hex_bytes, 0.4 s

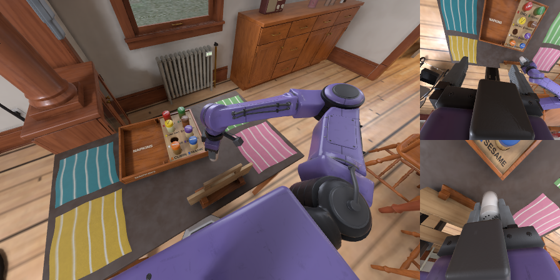R 16 516 300, 0 100 0, 26 0 97, 39. L -341 99 304, 0 100 0, 91 0 42, 94. Base. Head -25 55. Camera 640, 0 82 57, 100 0 0

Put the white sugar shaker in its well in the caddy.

B5C8EB63A800800800A29800800800800800800000800800800800800
